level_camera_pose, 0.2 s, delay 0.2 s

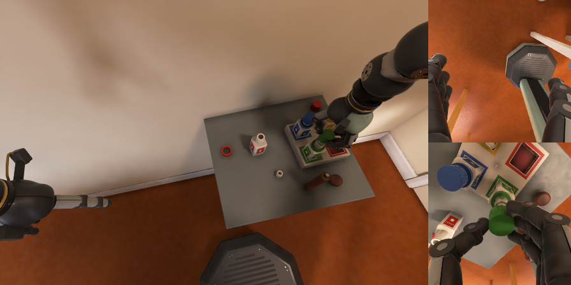R 287 527 256, -1 100 0, 78 0 -62, 28, tips 0 -21 145, 23 17 146, 0 24 147, -23 17 146. L -333 429 44, 0 100 0, 98 0 22, 126, tips 0 76 145, 23 -74 147, 0 -74 147, -23 -74 147. Base. Camera 707, -5 91 41, 100 6 0
R572632314499600500578500438028t500500500i500500500m500500500r500500500 L417607261500600500598500522126t500500500i500500500m500500500r500500500 B500500500

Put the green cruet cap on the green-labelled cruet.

R572632314499600500580500441013t500507498i500501500m500489497r500501500
